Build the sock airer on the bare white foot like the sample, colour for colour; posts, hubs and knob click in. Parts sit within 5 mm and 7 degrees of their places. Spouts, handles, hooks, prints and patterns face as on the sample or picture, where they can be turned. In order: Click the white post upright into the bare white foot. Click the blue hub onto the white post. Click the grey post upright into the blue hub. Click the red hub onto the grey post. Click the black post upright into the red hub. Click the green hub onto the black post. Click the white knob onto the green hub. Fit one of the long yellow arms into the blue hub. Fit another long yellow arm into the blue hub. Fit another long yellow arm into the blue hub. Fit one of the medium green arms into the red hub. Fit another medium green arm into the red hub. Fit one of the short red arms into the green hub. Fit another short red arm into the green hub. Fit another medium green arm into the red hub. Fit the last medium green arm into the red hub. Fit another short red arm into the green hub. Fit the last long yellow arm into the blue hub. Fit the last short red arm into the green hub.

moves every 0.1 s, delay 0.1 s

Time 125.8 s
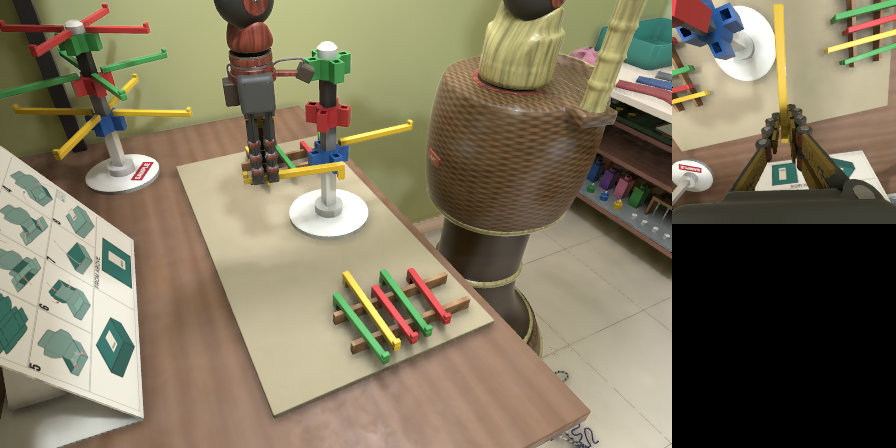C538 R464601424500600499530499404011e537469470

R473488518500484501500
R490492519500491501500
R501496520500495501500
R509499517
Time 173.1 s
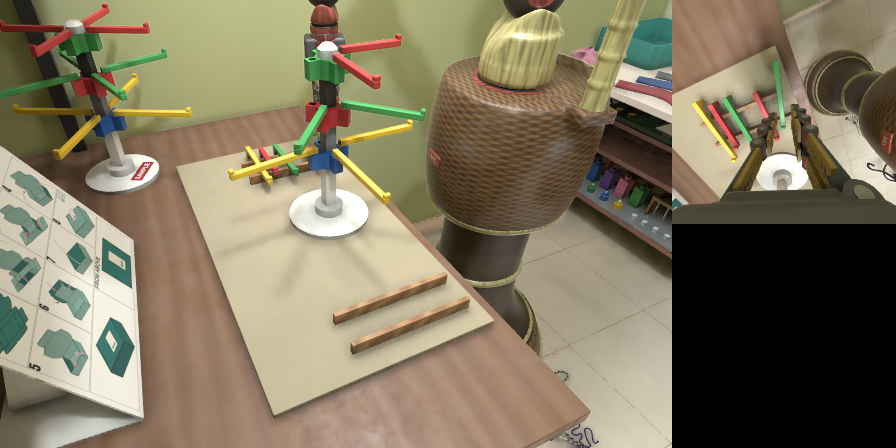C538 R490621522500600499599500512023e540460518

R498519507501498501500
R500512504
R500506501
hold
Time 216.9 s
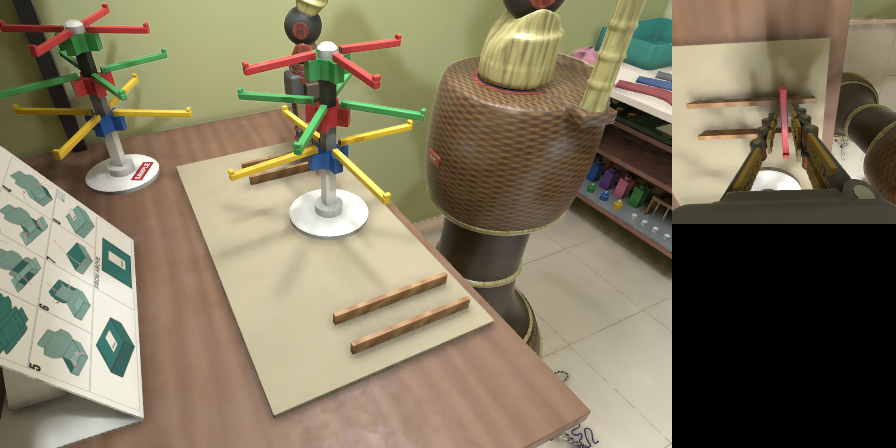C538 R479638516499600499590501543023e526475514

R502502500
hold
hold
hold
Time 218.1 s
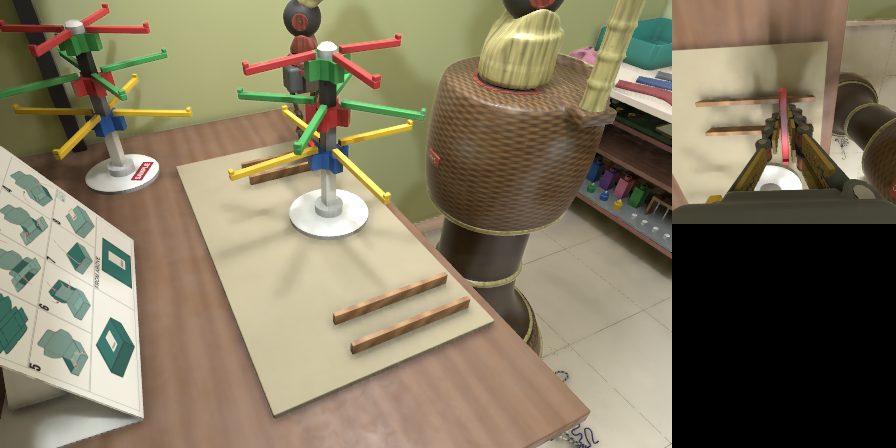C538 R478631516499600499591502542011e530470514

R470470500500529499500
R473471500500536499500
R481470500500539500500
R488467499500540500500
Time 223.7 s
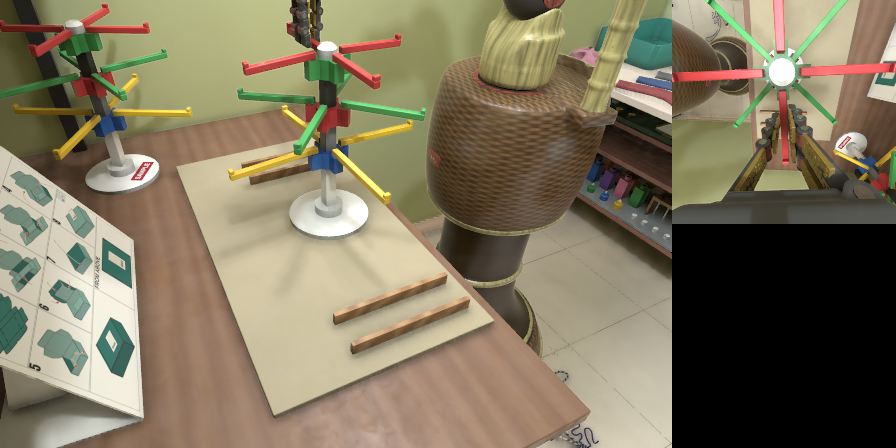C538 R485559472499600501414500450011e574442502

hold
hold
hold
hold
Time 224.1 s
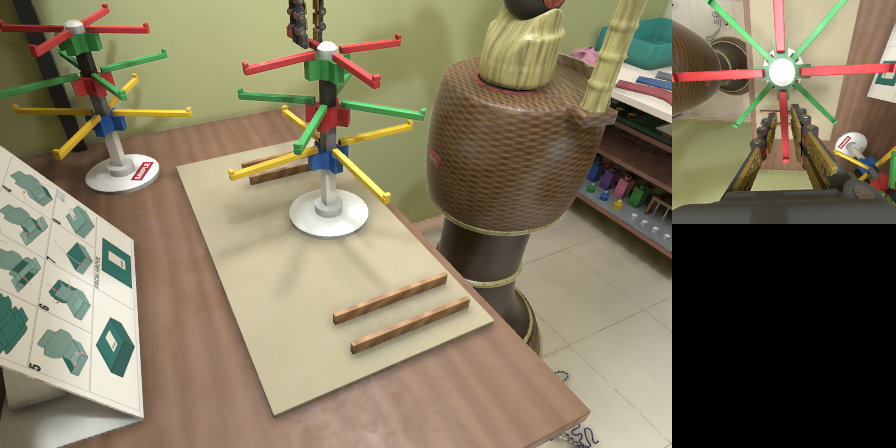C538 R485559472499600501413499450023e574442502

R501494501
R501487501
R500476501500500500528
R501466502
R501463502
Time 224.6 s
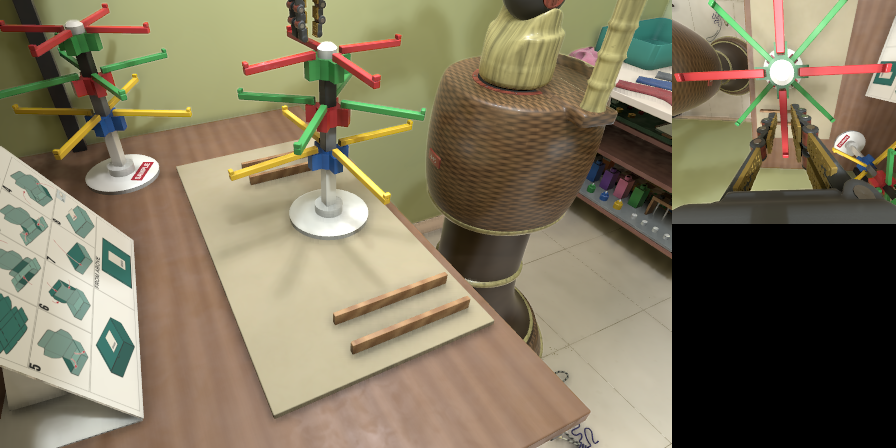C538 R485554472499600501413500450023e576441502

R501467502
R500477501
R500485501
R500492501
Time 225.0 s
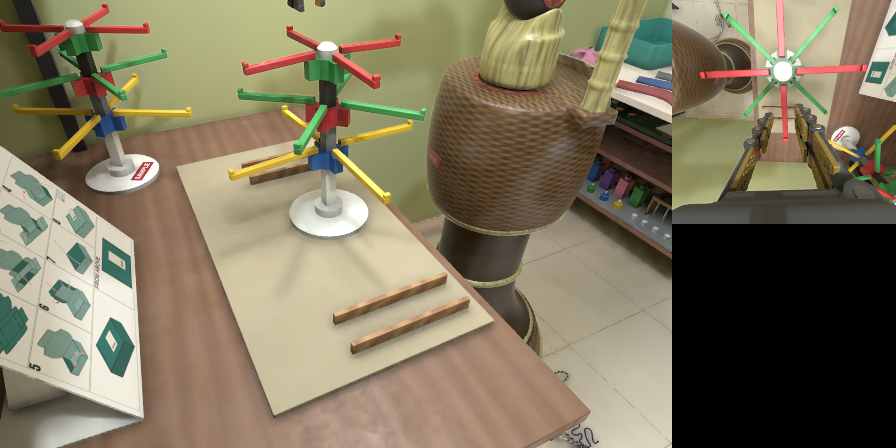C538 R485542472499600501414499450039e580439504

R501495501
hold
hold
R501498502
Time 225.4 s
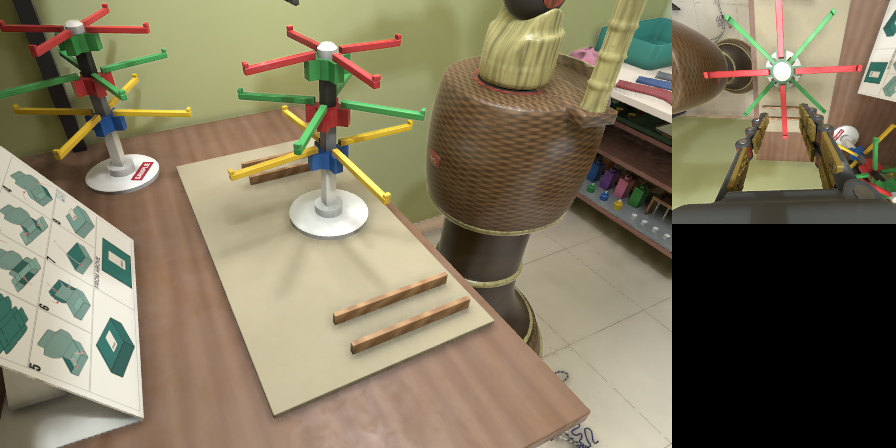C538 R485540472499600501413500450051e580439504

hold
hold
hold
hold
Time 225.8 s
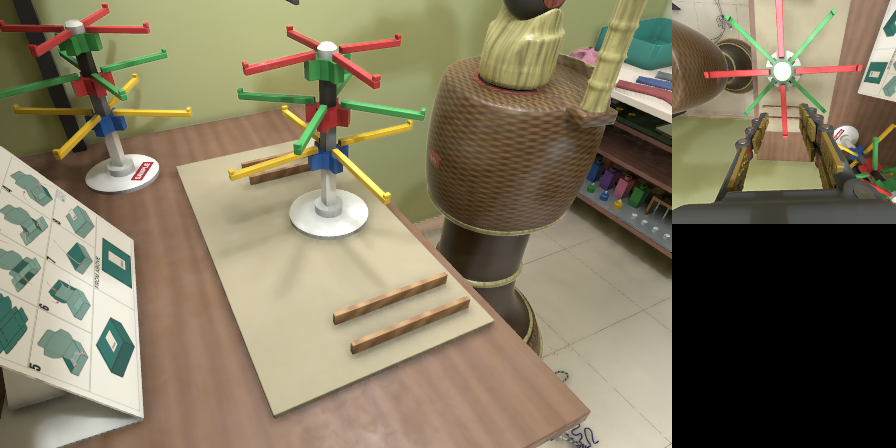C538 R485540472499600501414500450051e580439504

hold
hold
hold
hold
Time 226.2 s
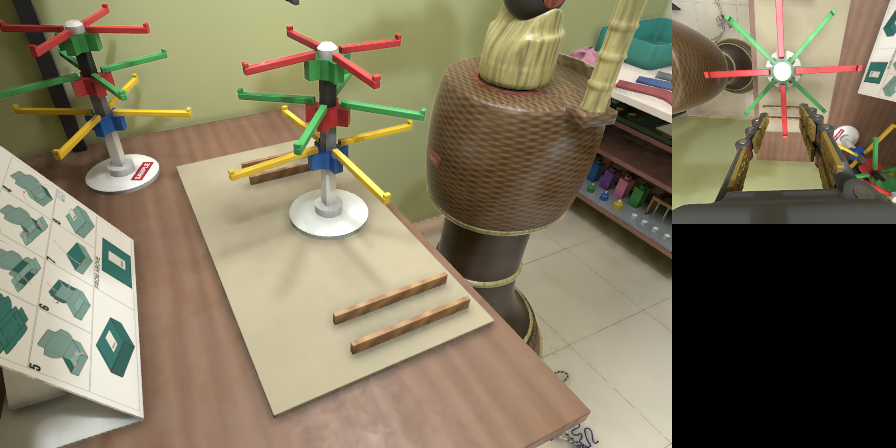C538 R485540472499600501413500450051e580439504

done
